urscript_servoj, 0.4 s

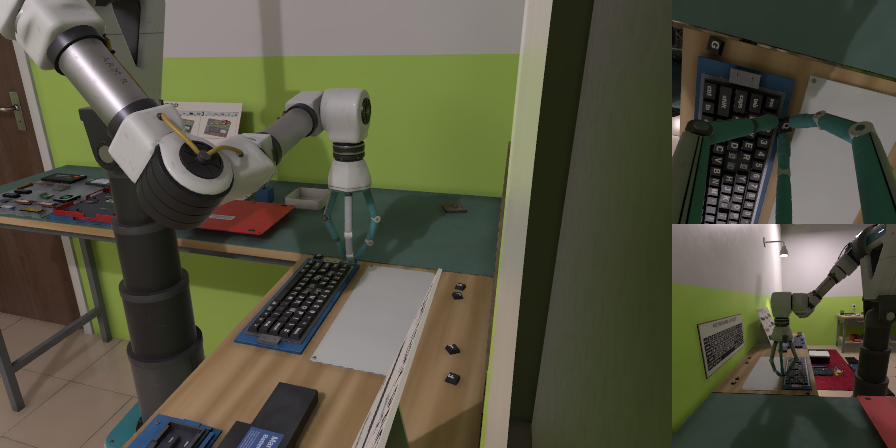R joints 42 15 -77 107 44 -100 103, 421 65 44, 1 0 -100, 93 -36 1, 14, tips 0 -14 199, 12 7 199, -11 6 199. Torso joints 487. Base. Camera 628 -825 474, -24 90 -37, 97 25 -3
servoj([0.7330, 0.2658, -1.3413, 1.8688, 0.7737, -1.7430, 1.8011])
rq_move(235)
set_thumb([0.000, -0.014, 0.199])
set_index([0.012, 0.007, 0.199])
set_middle([-0.011, 0.006, 0.199])
set_torso([0.487])
set_base([0.000, 0.000, 0.0000])

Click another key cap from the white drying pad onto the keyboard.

servoj([0.5748, 0.2588, -1.2819, 1.9259, 0.6358, -1.8116, 2.2495])
rq_move(255)
set_thumb([0.000, -0.011, 0.198])
set_index([0.008, 0.004, 0.198])
set_middle([-0.008, 0.005, 0.198])
set_base([0.000, 0.000, 0.0001])
